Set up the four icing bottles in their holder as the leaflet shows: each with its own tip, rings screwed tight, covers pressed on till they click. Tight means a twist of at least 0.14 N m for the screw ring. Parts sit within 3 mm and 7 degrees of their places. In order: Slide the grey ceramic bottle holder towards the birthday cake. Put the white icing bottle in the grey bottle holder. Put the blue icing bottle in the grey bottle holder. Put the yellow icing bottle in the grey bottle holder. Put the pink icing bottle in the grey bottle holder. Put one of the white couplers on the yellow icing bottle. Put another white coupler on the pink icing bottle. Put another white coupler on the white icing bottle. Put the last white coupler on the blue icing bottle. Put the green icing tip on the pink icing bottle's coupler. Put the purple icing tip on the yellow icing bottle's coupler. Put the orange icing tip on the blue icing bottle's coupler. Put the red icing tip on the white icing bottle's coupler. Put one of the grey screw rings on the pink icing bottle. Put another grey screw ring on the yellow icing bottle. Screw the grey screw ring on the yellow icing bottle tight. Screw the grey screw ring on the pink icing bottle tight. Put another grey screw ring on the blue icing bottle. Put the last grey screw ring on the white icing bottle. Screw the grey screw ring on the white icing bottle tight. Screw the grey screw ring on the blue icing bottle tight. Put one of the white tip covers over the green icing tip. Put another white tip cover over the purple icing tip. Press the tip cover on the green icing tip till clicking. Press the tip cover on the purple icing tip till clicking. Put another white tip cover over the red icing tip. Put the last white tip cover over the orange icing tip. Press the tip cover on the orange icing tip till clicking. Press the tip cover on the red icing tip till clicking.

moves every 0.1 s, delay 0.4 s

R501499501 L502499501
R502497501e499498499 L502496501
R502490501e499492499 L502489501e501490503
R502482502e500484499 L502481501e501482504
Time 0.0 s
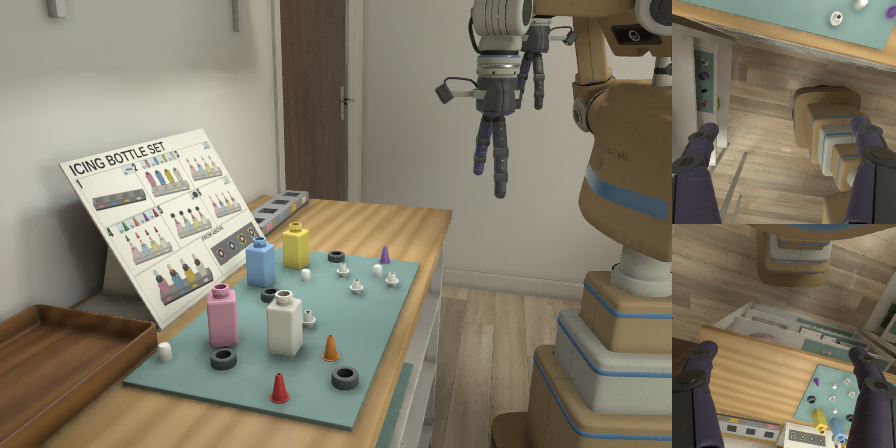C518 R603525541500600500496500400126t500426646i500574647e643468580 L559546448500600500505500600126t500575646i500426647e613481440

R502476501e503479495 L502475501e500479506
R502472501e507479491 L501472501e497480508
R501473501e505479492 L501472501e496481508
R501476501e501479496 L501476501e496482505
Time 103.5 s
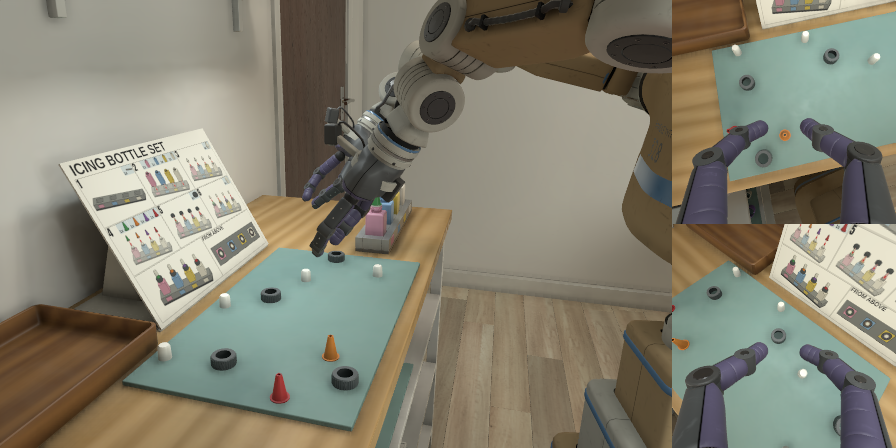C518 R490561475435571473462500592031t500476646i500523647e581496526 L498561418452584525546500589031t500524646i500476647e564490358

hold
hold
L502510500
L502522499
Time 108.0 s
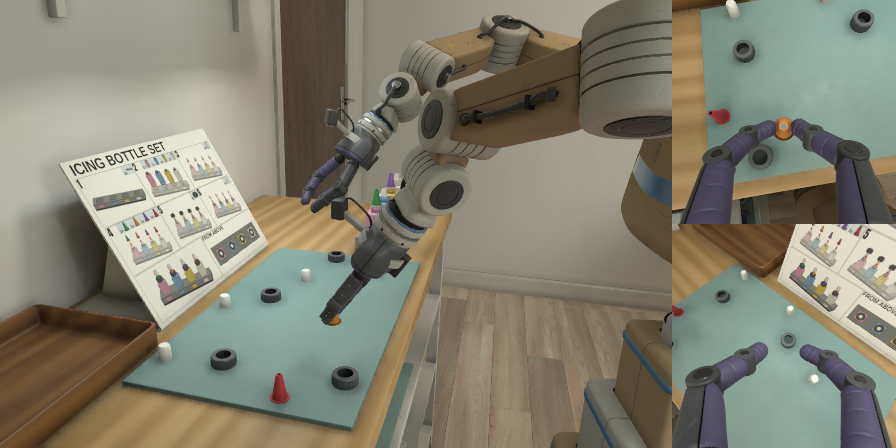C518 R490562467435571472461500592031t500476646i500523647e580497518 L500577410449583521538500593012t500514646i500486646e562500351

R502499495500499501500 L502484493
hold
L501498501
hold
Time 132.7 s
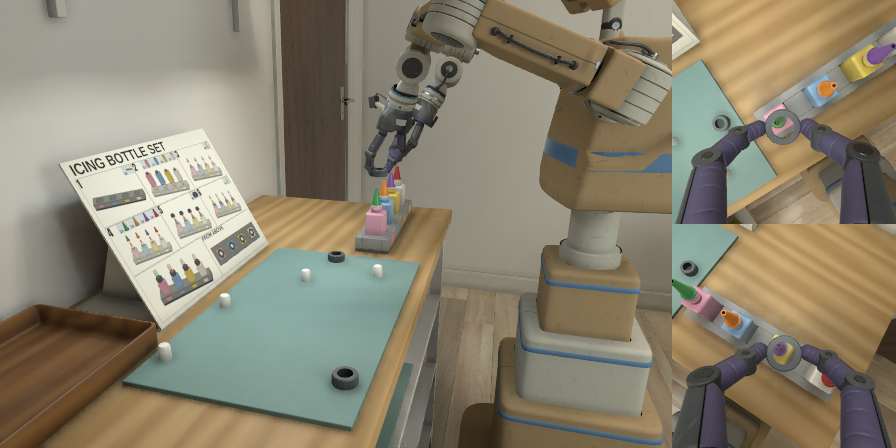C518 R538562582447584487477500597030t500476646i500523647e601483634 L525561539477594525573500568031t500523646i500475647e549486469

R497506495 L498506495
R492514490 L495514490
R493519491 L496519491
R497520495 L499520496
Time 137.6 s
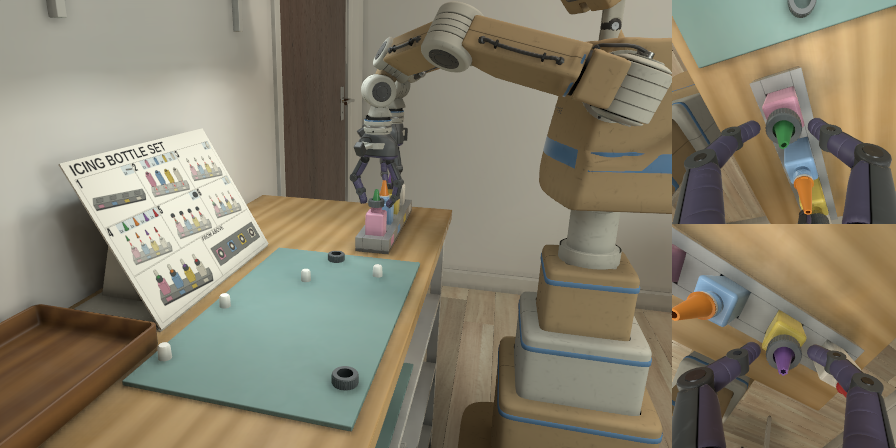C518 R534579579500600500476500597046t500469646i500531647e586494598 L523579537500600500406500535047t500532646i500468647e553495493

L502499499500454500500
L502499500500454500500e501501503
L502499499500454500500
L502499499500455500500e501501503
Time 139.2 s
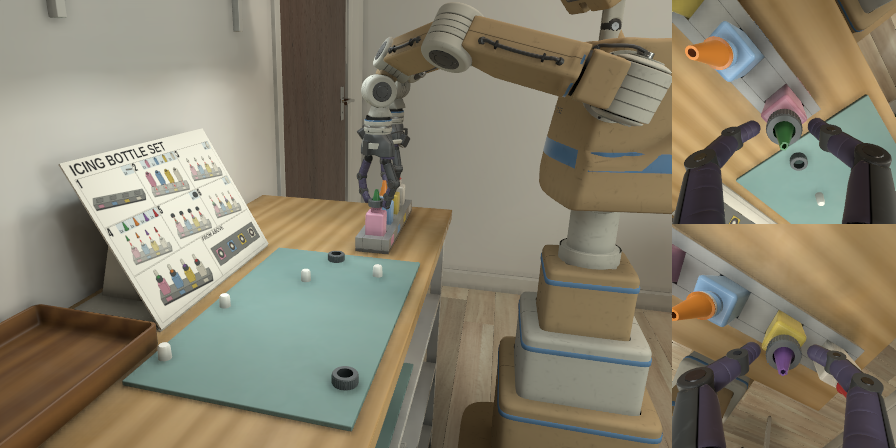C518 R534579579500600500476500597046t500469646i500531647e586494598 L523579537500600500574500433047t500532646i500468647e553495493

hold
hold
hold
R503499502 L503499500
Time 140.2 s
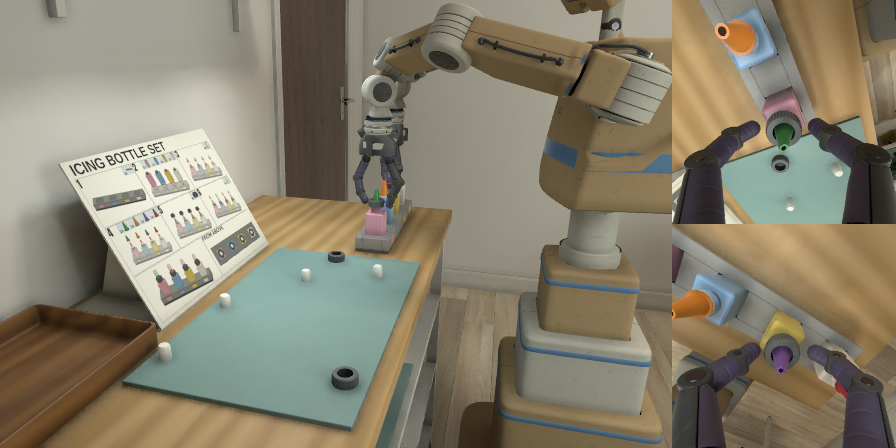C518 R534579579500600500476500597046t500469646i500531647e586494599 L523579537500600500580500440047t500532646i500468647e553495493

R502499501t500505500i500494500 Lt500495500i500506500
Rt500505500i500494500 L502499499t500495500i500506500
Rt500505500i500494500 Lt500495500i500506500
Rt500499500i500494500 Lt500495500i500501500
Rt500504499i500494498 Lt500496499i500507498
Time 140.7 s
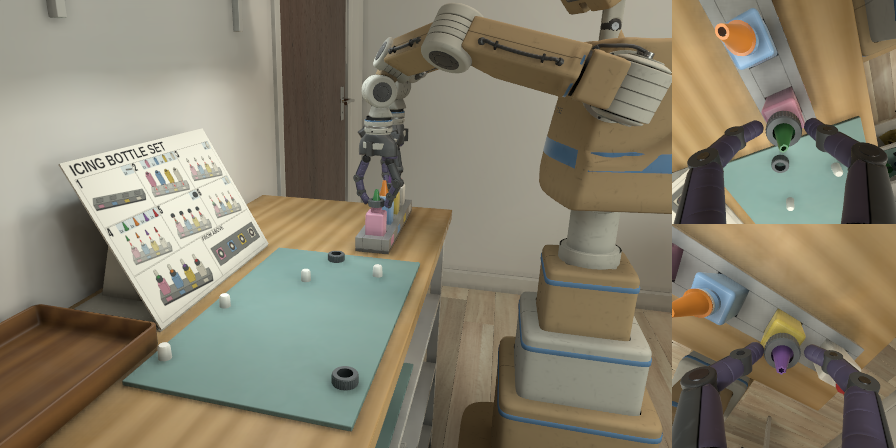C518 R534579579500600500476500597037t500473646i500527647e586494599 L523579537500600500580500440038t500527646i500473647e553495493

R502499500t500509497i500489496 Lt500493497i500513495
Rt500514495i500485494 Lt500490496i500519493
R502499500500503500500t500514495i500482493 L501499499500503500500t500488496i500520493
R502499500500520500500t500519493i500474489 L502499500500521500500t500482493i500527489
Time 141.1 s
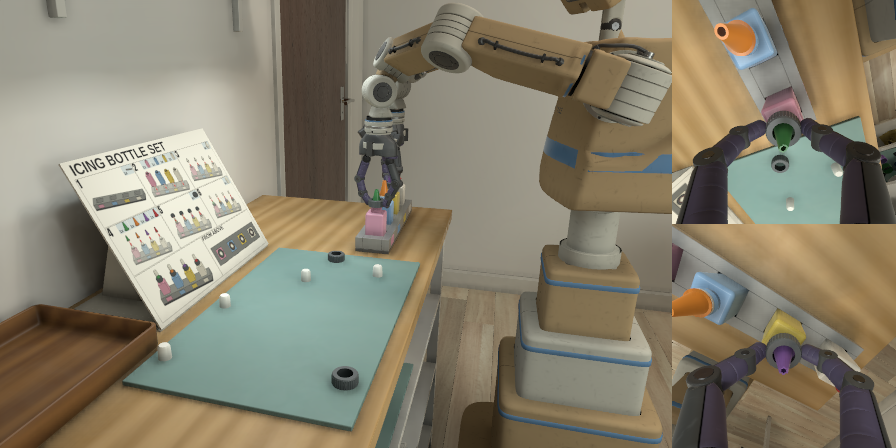C518 R534579580500600500476500597031t500474647i500522647e586494599 L523579537500600500580500440031t500523647i500475647e553495493

R502499500500539500500t500520493i500473488 L502499500500542501500t500481492i500528488
R502499500500549500500i500472488 L501499499500552501500t500480492i500528488
R502499500500551500500e499505497 L501499499500553500500e505490504
R503499500500551500500 L501499499500554500500
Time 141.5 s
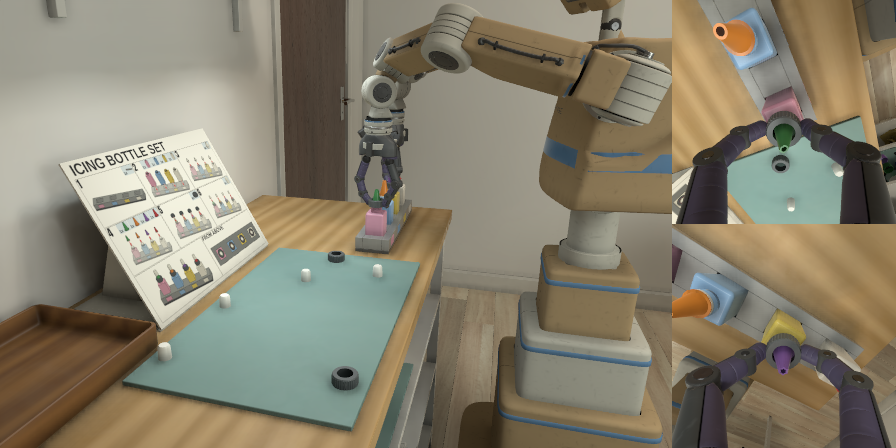C518 R534579580500600500482500598028t500477646i500522647e585495599 L523579537501600500576500435029t500523646i500478646e553494493

R503499500500551500500e499502498 L502499499500555500500e502499503
R502499501500551500500e500501497 L502499500500555500500e499505502
R502499501501551500500e500500497 L501500500500554500500
R502499500500552500500 L502500500500554500500e500503503
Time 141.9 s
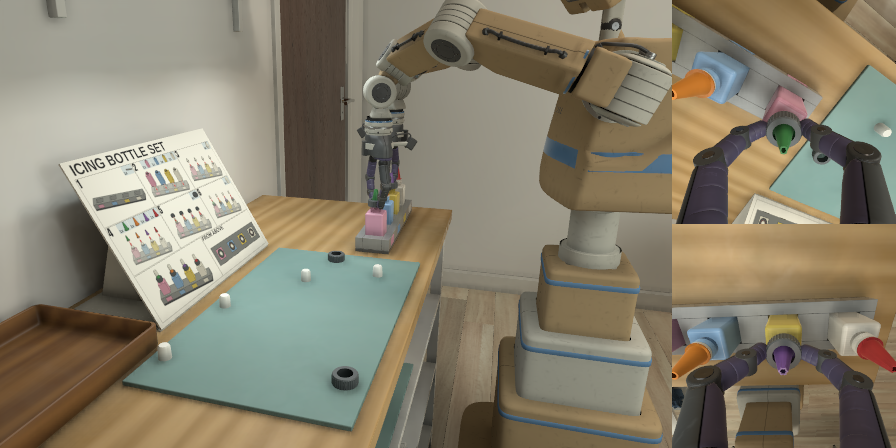C518 R534579579500600500552500585028t500477646i500522646e585497599 L523579537500600500509500400028t500522645i500478646e555490494

R502499500500551500500e499504497 L502499500500554500500
R502499500500551500500e500500497 L501500500500554500500e500503502
R502499500500551500500 L502500500500555500500e499505502
R502499501500551500500e499502498 L502499500500555500500e500504502
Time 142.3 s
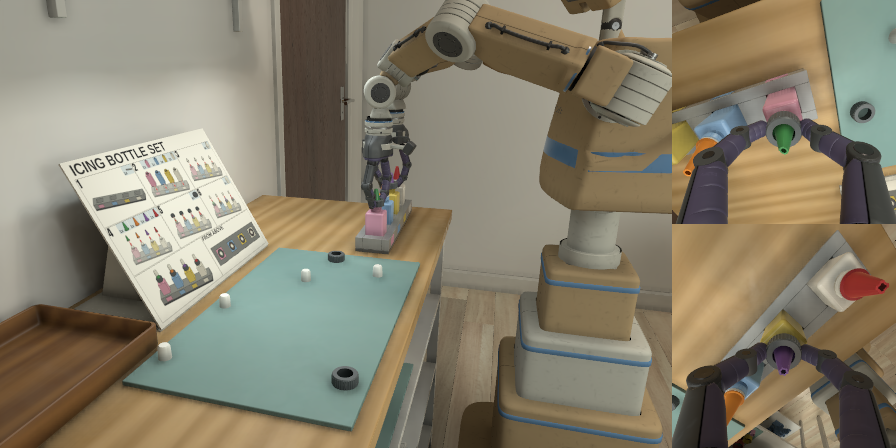C518 R534579579500600500597500524028t500477646i500522646e585497599 L523579537500600500432500427028t500522645i500478646e555490494

R501499501501552500500 L502499500500556500500e500503503
R502499501501551500500e500500497 L502500500500554500500
R502499500500551501500 L502500500500554500500e501501503
R503499501500551501500e500502499 L502499500500554500500e499504502
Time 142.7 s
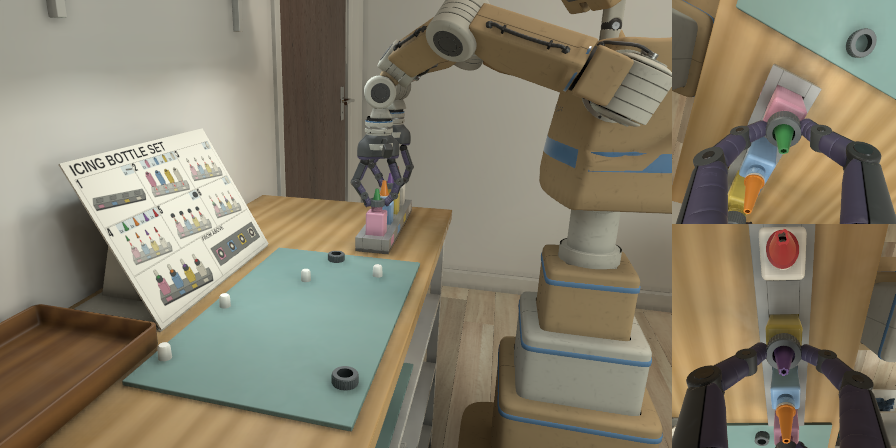C518 R534579579501600499580499441028t500477646i500522646e585497599 L523579537500600500401500511028t500522645i500478646e555490494

R502499501500552500500e500501497 L502500500500555500500e499504502
R502499501500552500500 L502500499500556500500e499504502
R502499501500552500500e499503497 L502500499500556500500e499505502
R503499501500552500500e500500497 L501500499500555500500
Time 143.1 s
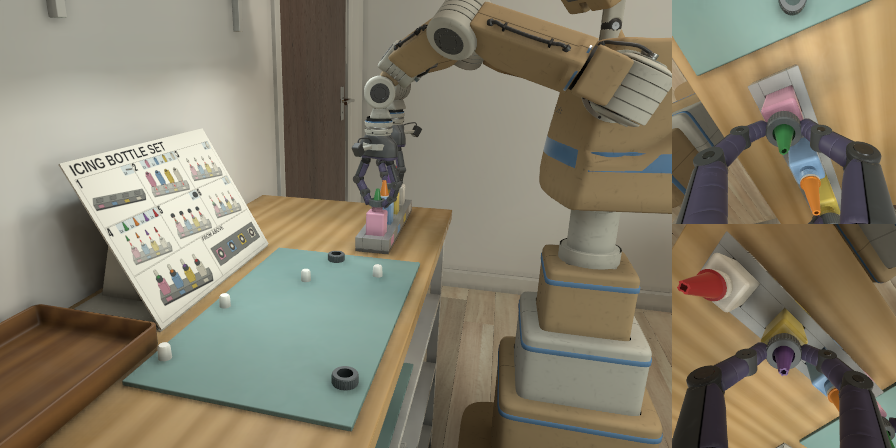C518 R534579579500600500526500404028t500477646i500522646e585497599 L523579537500600500432500573028t500522645i500478646e555489494

R503499500501552500500e500501496 L502500500500555500500e500503502
R502499501500551500500e500501497 L502499500500554500500
R502499501500552500500 L502499500500553500500e500503502
R503499500500552500500e499503497 L502499500500535500500
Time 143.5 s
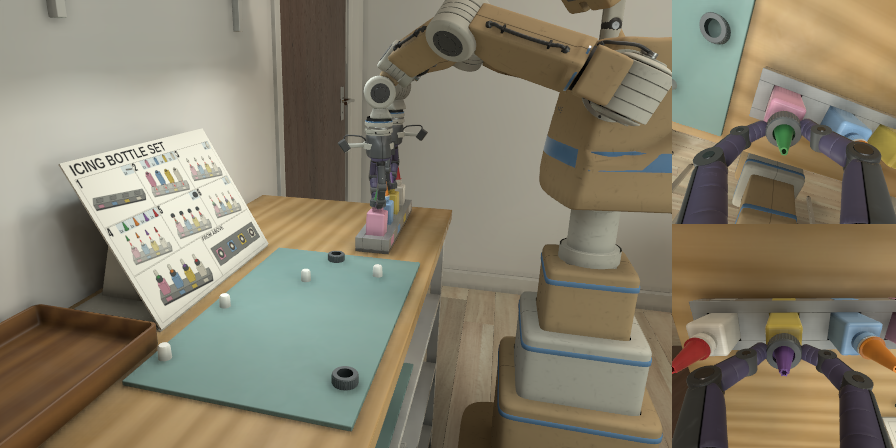C518 R534579579500600499450500413028t500477646i500522646e585497599 L523579537500600500509500600028t500522645i500478646e555489494

R503500500500550500500
R502499500500531500500e499504497 L502499499
R502499500500513500500
hold
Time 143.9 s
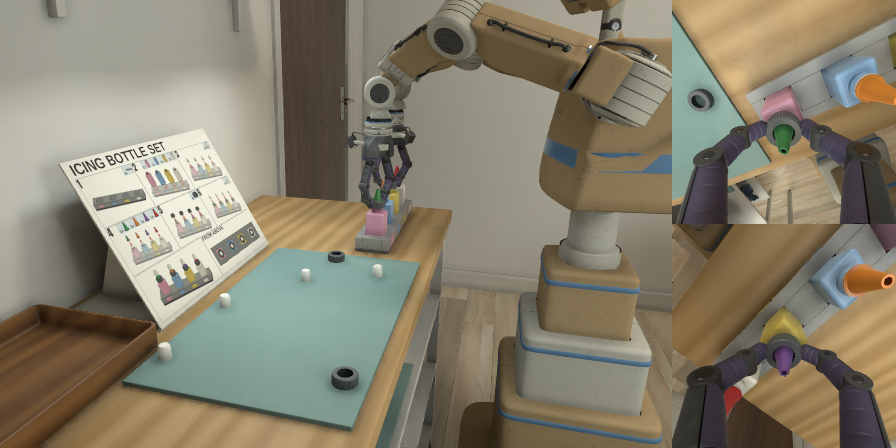C518 R534579579500600500404500473028t500477646i500522646e585497599 L523579537500600500576500565028t500522645i500478646e555489494

hold
R503499500500498500500t500516494i500477491 L502499499500498500500t500485494i500523491
R503499500500495500500t500506498i500491497 L502499500500496500500t500494498i500509497
R502499501500489500500t500499500i500501500 L501499500500490500500t500501500i500499500
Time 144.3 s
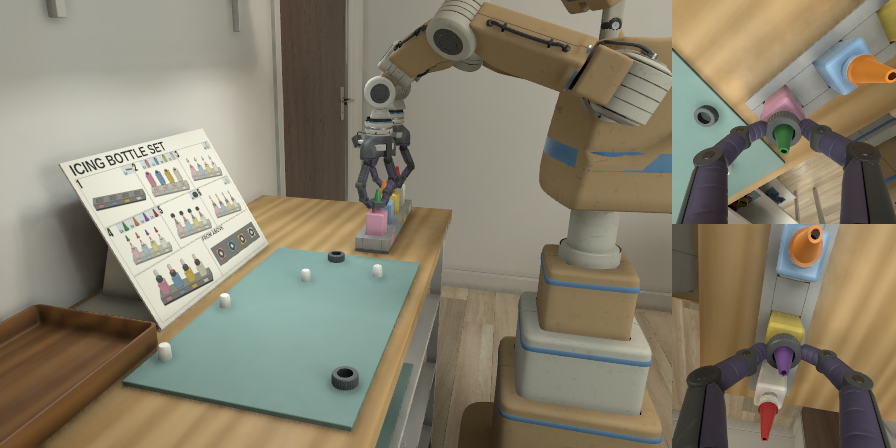C518 R534579579500600500401500512028t500477646i500522646e585498599 L523579537500600500579500561028t500522645i500478646e555489494

R502499501500482500500t500497500i500503500 L501499499500482500500t500503500i500497500
R502499500500467500500t500496500i500504500 L502499499500467500500t500504500i500497500
R502499500500453500500 L502499500500454500500
R502499500500446500500 L502499500500447500500
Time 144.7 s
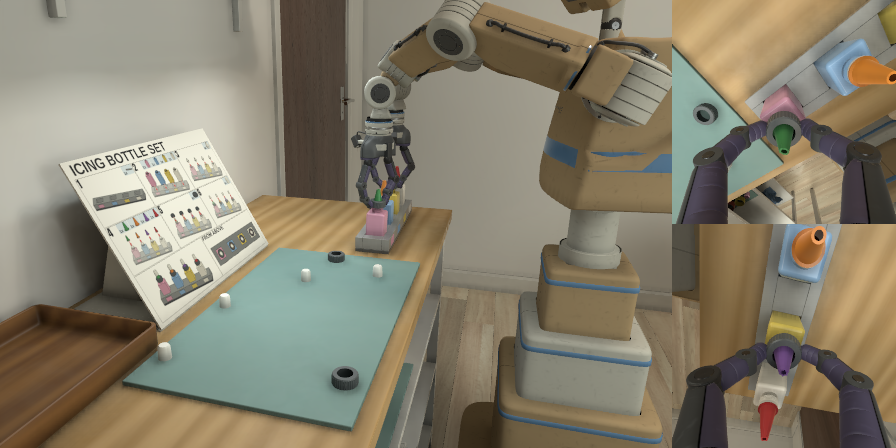C518 R534579579500600500400500506029t500477646i500522647e585497599 L523579537500600500576500565029t500523646i500477646e555490494

R502498500499446500500i500502500 L502499499500447500500
R503499500499445500500 L501499499500446500500
R502499500500445501500e500499499 L501499499500446500500e500505503
R502499500500445501500e499503499 L502499499499446500500t500501500
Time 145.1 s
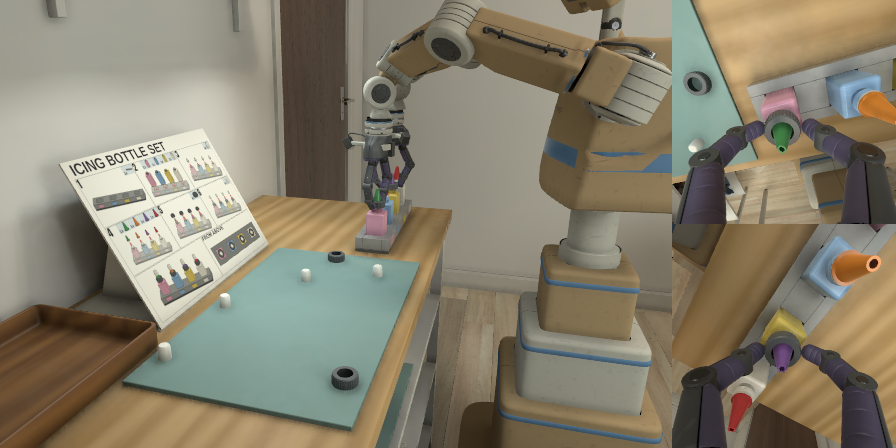C518 R534579580500600500417501444037t500472646i500526647e585494598 L523580537500600500521500598037t500527646i500473646e553493493

R502498500500446500500e499504498 L502499499499446500500e501502504
R502498501500446500500e499504497 L502499500500446500500i500499500e501500502
R502499500500446500500e499504497 L502498500500447501500e501499502
R502499500500447500500e499503497 L502499499500448500500e501501503
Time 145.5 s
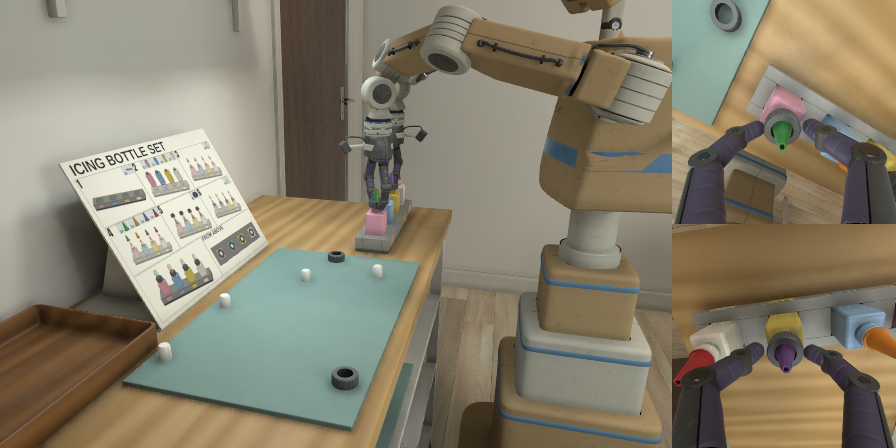C518 R534580579500600500476500403039t500472646i500528647e586492599 L523580537500600500452500588037t500527646i500473646e552496493

R502499500500446500500 L502499499500446500500
R502499500500446500500e500501497 L502499499500446500500e500503503
R502498500500445500500e499504498 L502499499500446500500e501501504
R502499500500446500500e499504498 L502498499500447500500e501501504
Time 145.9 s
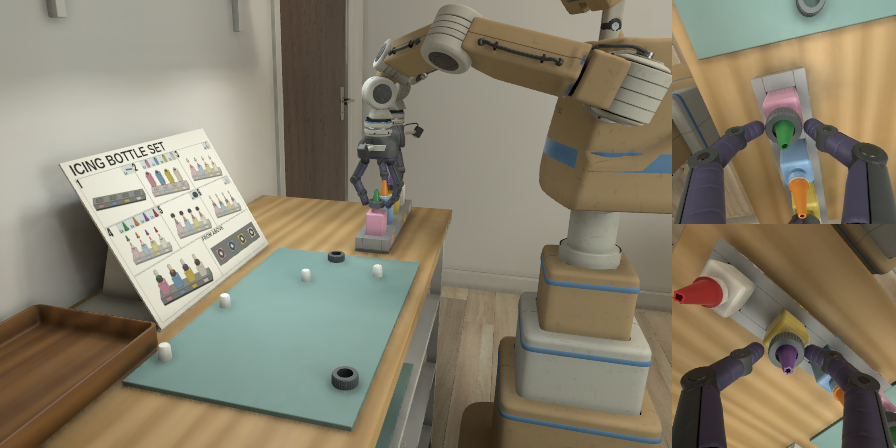C518 R534579580500600500555500416039t500472646i500528647e586492599 L523580537500600500403500525039t500528646i500472646e553495493

R502499500500445501500e499503498 L502499499500446500500e501501504
R502499500500447501500e499503498 L502499499500447500500e501501504
R502499500500446500500e499504498 L502499500500446500500e501503504
R502499500500446500500 L502499500500447500500e501503504
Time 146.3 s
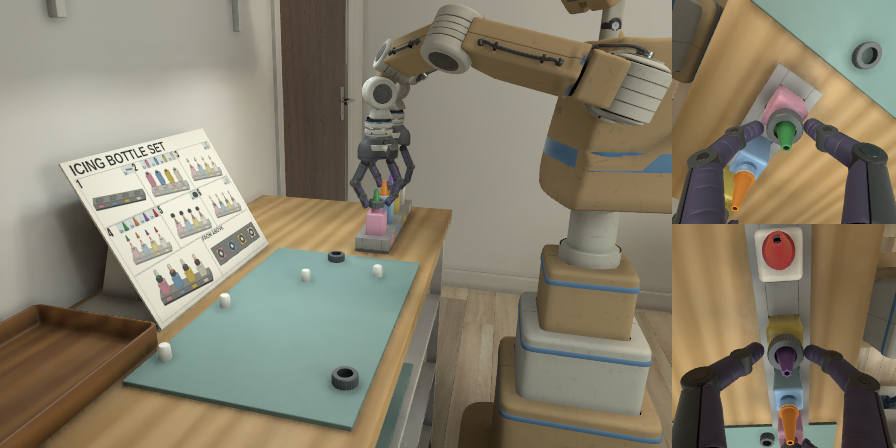C518 R534579580501600500600499494039t500472646i500528647e586492598 L523580537500600500422500438039t500528646i500472646e552495493

R502498500500445500500e499502497 L502499499500446500500e501502503
R502498500500445500500e499504498 L502498499500446500500e500502502
R502499500500446500500e499504498 L501498499500447500500e500502502
R501499500500446500500e499503498 L501499499500447500500e501502502
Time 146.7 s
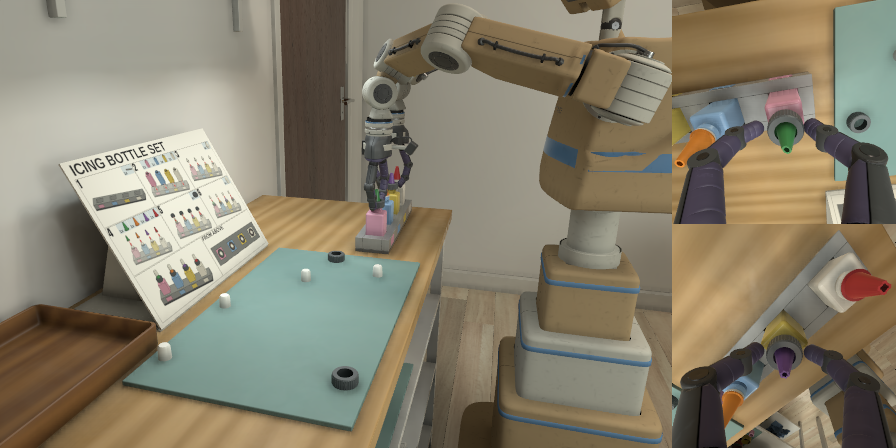C518 R535580579500600500580500560039t500472646i500528647e586492598 L523580537500600500480500402039t500528646i500472646e553495493

R502499500500449500500 L502499499500450500500e501500502
R502499500500469500500 L502499499500469500500
R502498500500488500500
hold
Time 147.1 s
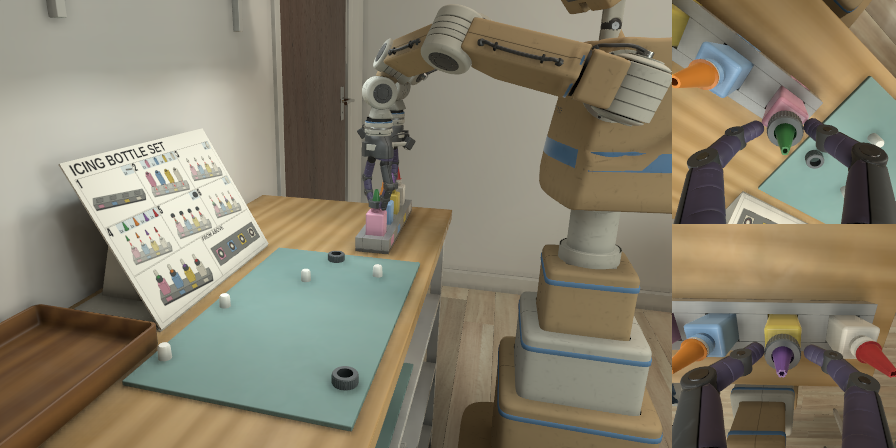C518 R534579579500600500498500600039t500472646i500528647e586492598 L523580537500600500566500425039t500528646i500472646e553495493

hold
R502499500499503500500t500505500i500495500 L502499500500502500500t500496500i500504500
R502499500499505500500 L502499500500504500500
R502499501500507500500t500505500i500495500 L502498499500507501500t500496500i500504500
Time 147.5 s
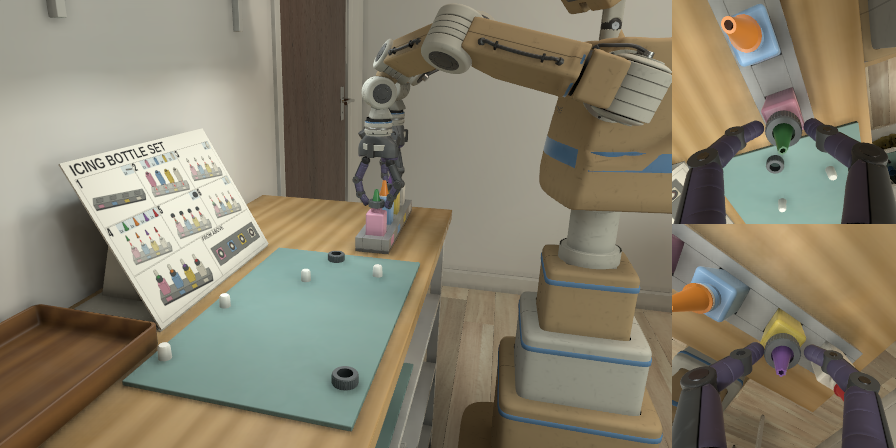C518 R535579579500600500470500595039t500472646i500528647e587491598 L523580537500600500584500446039t500528646i500472646e553495493

R502499501501513500500t500498500i500498500 L502498499500513501500t500496500i500504500
R502499500500529500500t500507498i500489497 L501499499500529500500t500500501i500501500
R502499500500545500500t500515495i500479492 L501499500500545500500t500494498i500511497
R501499500500553500500t500521492i500473488 L502499500500553500500t500486495i500521492e505491504
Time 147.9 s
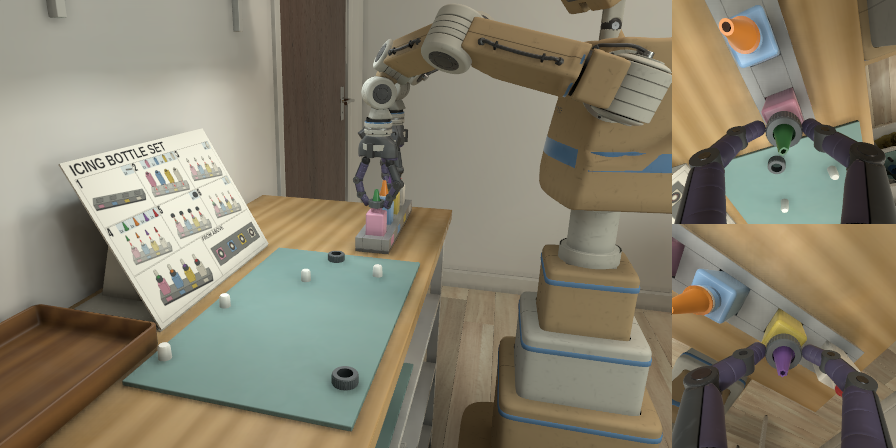C518 R534579579500600499475501597033t500475646i500524647e586491598 L523580537500600500581500442033t500525646i500475646e553495493

R502499500500554500500 L502499499500555500500t500480492i500528488
R503499500501553500500t500520492i500473488 L502498499500554500500e503496503
R503499500501554500500e498507496 L501498500500555500500t500480492i500527489e501501503
R502499500500554500500t500520493e499502497 L501498500500555500500e501502503
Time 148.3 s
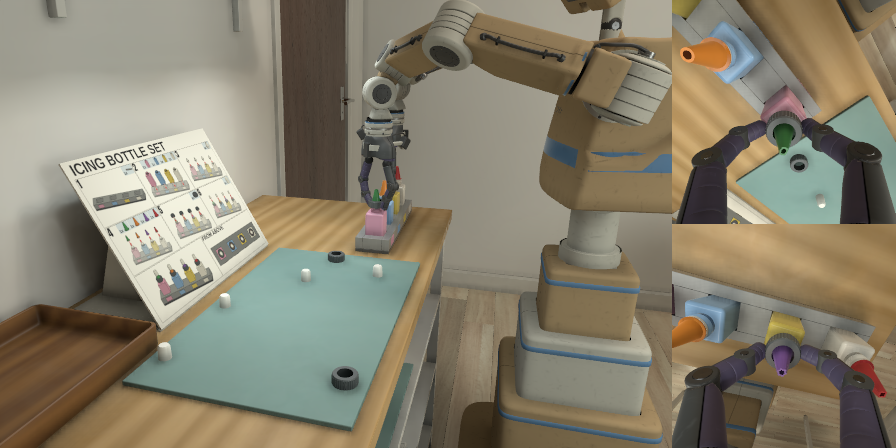C518 R534580579500600499526500597028t500477646i500522646e585494599 L523580537500600500543500410030t500524646i500477646e554492494

R502498501500553500500 L502498499500553500500e500503502
R502499500500553500500e499504497 L502498499500554500500
R502499500500554500500e500500497 L502499500500555500500e500503503
R503499500500554500500 L502499500500555500500e499506503
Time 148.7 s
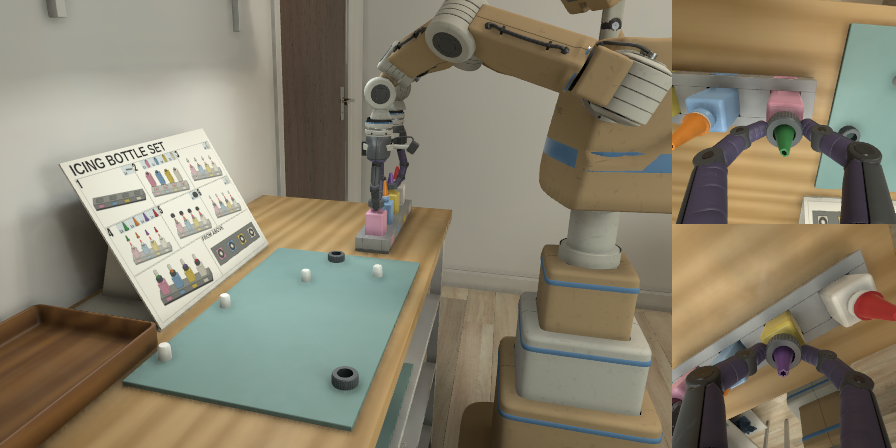C518 R534580579500600500588500548028t500477645i500522646e585497599 L523580537500600500462500407028t500522645i500478646e555490494

R502499501500554500500e499504497 L501499499500554500500
R502499501500553500500e500500496 L501498500500554500500e501501503
R503499500501553500500e500499496 L502498500500554500500e500504502
R502499500500554500500 L502499500500554500500e500504502
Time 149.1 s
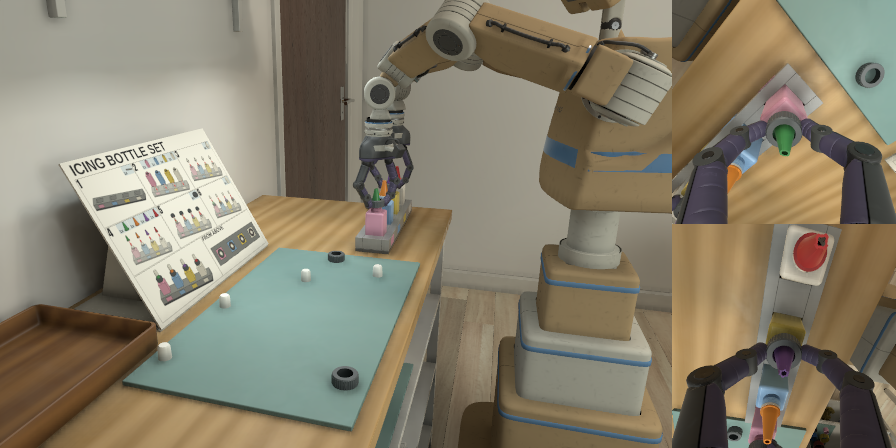C518 R534580579500600500592500460028t500478646i500522646e585498599 L523580537500600500403500475028t500522645i500478646e554490494

R502499500500555500500e499503497 L501499499500555500500e500503502
R502499501500553500500e500499497 L501498499500554500500e500503502
R503499501500554500500 L502498499500555501500e500502501
R503499501500553500500e499503497 L502498500500554501500e500503501
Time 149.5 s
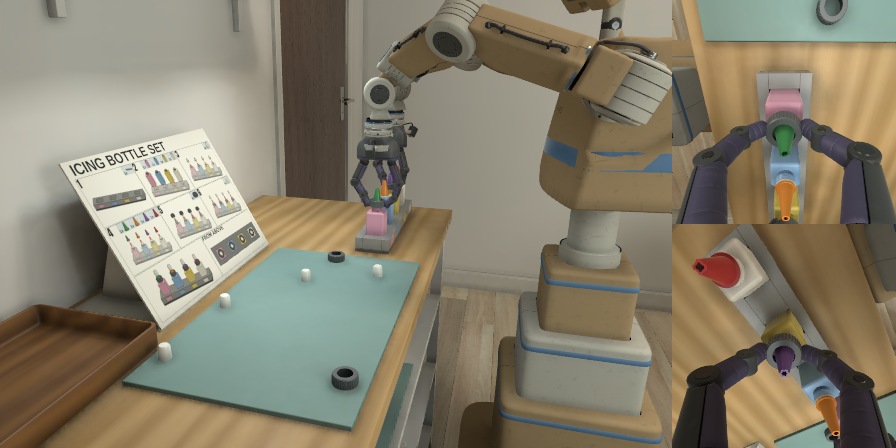C518 R534580579500600500543500410028t500478646i500522646e585498599 L523580537500600500410500545028t500522645i500478646e555490494

R502499500500554500500e500500496 L502498500500555500500
R502499500500554500500e500501496 L502499500500555499500e500502502
R503499500500554500500e499503497 L501499500500555500500e499505502
R502499500500554500500e499503498 L501499500501554500500
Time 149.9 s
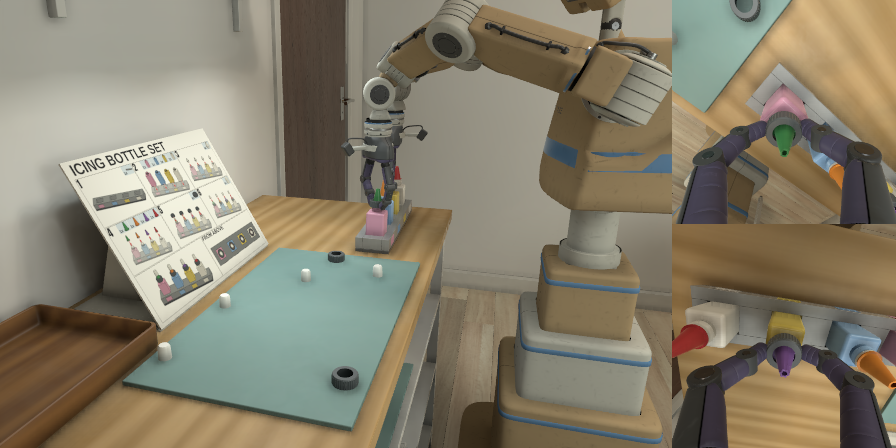C518 R534580579500600500456500410028t500478646i500522646e585497599 L523580537500600500481500598028t500522645i500478646e555490494

R502499500500551500500e500501498 L502498500501551500500e502497502
R502499501500531500500 L502498500500532500500
R502499501500512500500
Rt500517494i500476491
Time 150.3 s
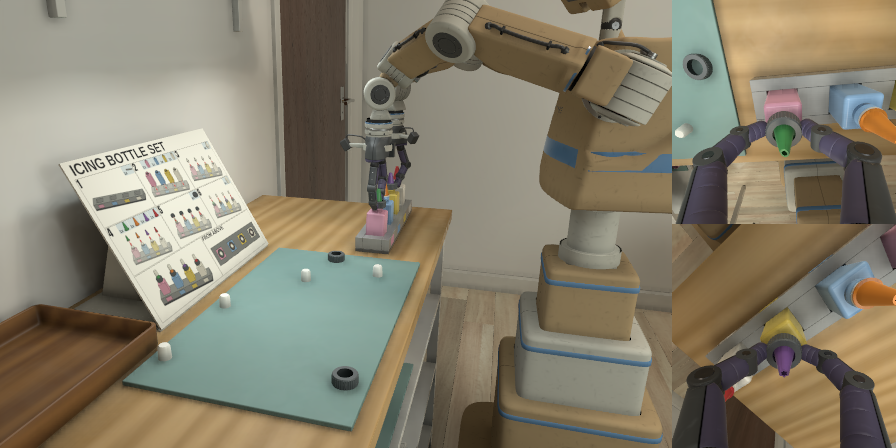C518 R534580579500600500408500461028t500478646i500522646e585497599 L523580537500600500551500586028t500522645i500478646e555490494

Rt500511496i500485495
Rt500509498i500488497 L502498499
Rt500509497
R502499500500499501500t500505499i500493499 L502498500500499500500t500490497i500514496
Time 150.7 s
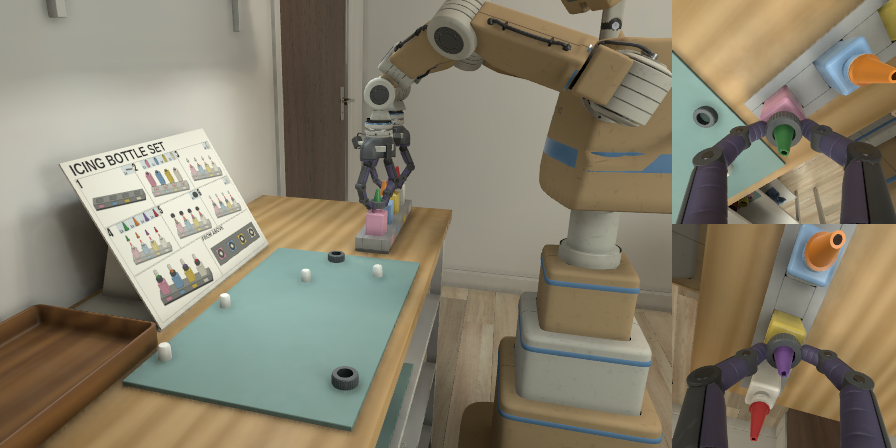C518 R534580579501600500400501499028t500478646i500522646e585497599 L523580537500600500579500561028t500522645i500478646e556489494

R502499500500497501500t500501500i500499500 L501498500500497500500t500499500i500501500
R503499500500493500500t500498500i500502500 L502498500500493500500t500502500i500498500
R503499500500487500500t500496499i500503499 L502498499500487500500t500503500i500497500
R502499500500475500500 L502499499500475500500
